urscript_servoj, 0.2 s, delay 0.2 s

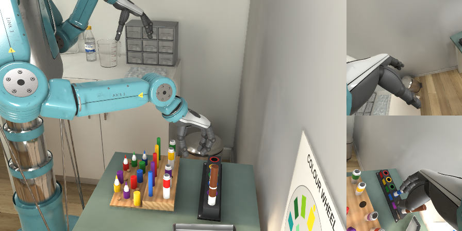R joints 2 47 -10 95 39 -50 11, 444 -409 147, 1 -1 -100, 100 3 1, 29, tips 14 25 125, 24 69 125, 7 69 125. L joints 23 -4 -32 126 -13 -115 25, 404 71 340, 0 0 -100, -100 0 0, 96, tips 15 12 123, 21 -106 124, 4 -106 125. Torso joints 469. Base. Camera 136 -1096 630, 30 84 -45, 94 -33 2
servoj([0.0433, 0.8140, -0.1788, 1.6542, 0.6744, -0.8656, 0.1989]) # right
rq_move(177) # right
set_thumb([0.014, 0.025, 0.125]) # right
set_index([0.024, 0.069, 0.125]) # right
set_middle([0.007, 0.069, 0.125]) # right
servoj([0.4064, -0.0767, -0.5578, 2.2070, -0.2269, -2.0020, 0.4310]) # left
rq_move(0) # left
set_thumb([0.015, 0.012, 0.123]) # left
set_index([0.021, -0.106, 0.124]) # left
set_middle([0.004, -0.106, 0.125]) # left
set_torso([0.469])
set_base([0.000, 0.000, 0.0000])

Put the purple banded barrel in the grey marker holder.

servoj([-0.1918, 0.8161, -0.1479, 1.7484, 0.6241, -0.7302, 0.2058]) # right
set_thumb([0.015, 0.025, 0.125]) # right
servoj([0.4070, -0.0767, -0.5579, 2.2057, -0.2273, -2.0014, 0.4311]) # left
